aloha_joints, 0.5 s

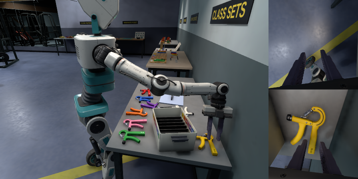R joints 53 47 -31 38 -142 92 106, 471 -637 62, -15 -21 -97, 79 -61 1, 34. L joints 44 98 -45 113 -85 87 -109, 330 480 208, 0 0 -100, 81 -59 0, 40. Torso joints 387. Base. Camera -163 -1005 606, 40 82 -40, 90 -44 -1
[0.764, 1.716, -0.792, 1.975, -1.480, 1.512, -1.899, 0.31, 0.934, 0.821, -0.542, 0.661, -2.485, 1.603, 1.857, 0.26, 0.387, 0.000, 0.000, 0.000]

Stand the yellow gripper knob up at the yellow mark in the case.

[0.764, 1.716, -0.792, 1.974, -1.480, 1.512, -1.900, 0.31, 0.938, 0.779, -0.559, 0.526, -2.491, 1.493, 1.818, 0.26, 0.387, 0.000, 0.000, 0.000]
